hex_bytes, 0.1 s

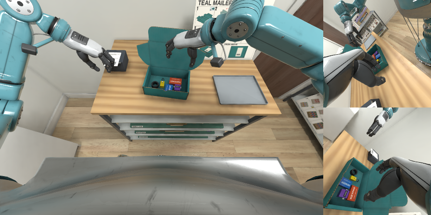R 73 305 377, -1 96 28, -89 -13 43, 82, tips 15 -1 125, 21 95 125, 4 95 126. L -233 325 347, 0 100 9, -100 0 1, 29, tips 15 -25 125, 21 -69 125, 4 -69 125. Base. Head 0 62. Camera 527, 0 88 47, 100 0 0

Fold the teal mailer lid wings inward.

80080080080080080026F800800800800800800800800800800800800800800800B25800800800800800800800800800800800800800800
